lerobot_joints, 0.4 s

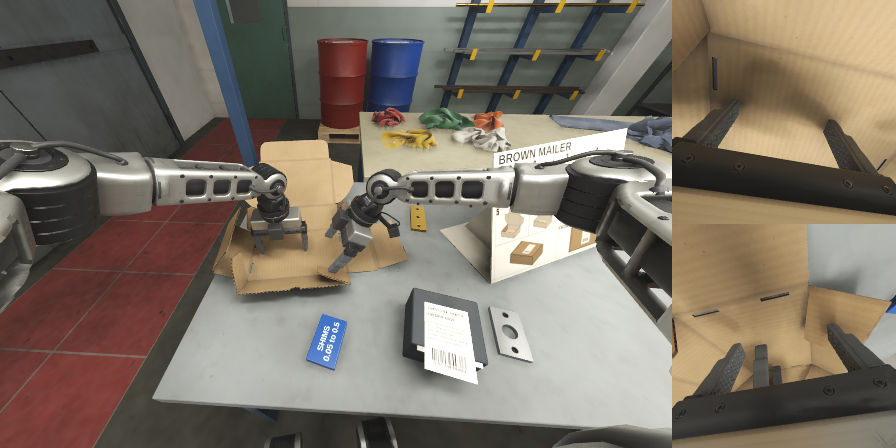R joints 81 35 -101 90 -78 49 -41, 471 -50 50, 2 51 -86, -100 4 -1, 100. L joints 90 11 -119 64 -77 64 -132, 526 73 15, 0 0 -100, -5 -100 0, 103. Torso joints 400. Base. Head -8 44. Camera 119 -11 477, 72 -10 -69, -14 -99 0
{"right_j1.pos": 80.9, "right_j2.pos": 35.2, "right_j3.pos": -100.7, "right_j4.pos": 90.4, "right_j5.pos": -77.8, "right_j6.pos": 49.0, "right_j7.pos": -40.8, "right_grip.pos": 91, "left_j1.pos": 89.8, "left_j2.pos": 11.0, "left_j3.pos": -118.6, "left_j4.pos": 64.4, "left_j5.pos": -77.0, "left_j6.pos": 64.4, "left_j7.pos": -132.2, "left_grip.pos": 94, "t1.pos": 399.6, "forward.pos": 0.0, "left.pos": 0.0, "turn_left.pos": 0.0, "pan.pos": -8.0, "tilt.pos": 43.9}

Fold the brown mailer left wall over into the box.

{"right_j1.pos": 77.7, "right_j2.pos": 34.1, "right_j3.pos": -99.8, "right_j4.pos": 89.7, "right_j5.pos": -77.5, "right_j6.pos": 45.2, "right_j7.pos": -42.0, "right_grip.pos": 91, "left_j1.pos": 88.5, "left_j2.pos": 9.3, "left_j3.pos": -119.7, "left_j4.pos": 62.3, "left_j5.pos": -77.6, "left_j6.pos": 64.5, "left_j7.pos": -131.4, "left_grip.pos": 94, "t1.pos": 398.7, "forward.pos": 0.0, "left.pos": 0.0, "turn_left.pos": 0.0, "pan.pos": -8.0, "tilt.pos": 43.8}
